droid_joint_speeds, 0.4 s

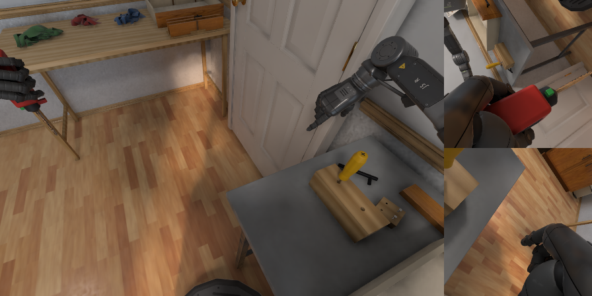R joints 79 34 -67 50 -80 88 73, 600 -268 128, 30 -7 -95, -41 89 -19, 72, tips 15 -12 123, 15 106 124, 7 44 74, -10 40 66, -22 39 60. L joints 95 80 -77 72 -42 92 28, 463 464 313, 74 -37 -56, 57 78 24, 15, tips 21 -32 123, 24 -74 126, 5 -49 112, -10 -37 102, -21 -40 100. Torso joints 296. Base. Head 5 48. Camera 90 9 582, 64 6 -77, 9 -100 0

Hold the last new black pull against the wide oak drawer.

[-0.16, 0.19, 0.07, 0.04, 0.18, -0.02, 0.47, 0.26, 0.000, 0.000, 0.000, 0.000, 0.000, 0.000, 0.000, 0.000, 0.000, 0.000, 0.000, 0.000, 0.000, 0.000, 0.000, 0.00, 0.00, 0.00, 0.00, 0.00, 0.00, 0.00, 0.99, 0.000, 0.000, 0.000, 0.000, 0.000, 0.000, 0.000, 0.000, 0.000, 0.000, 0.000, 0.000, 0.000, 0.000, 0.000, 0.000, 0.000, 0.000, 0.000, 0.00, 0.00]
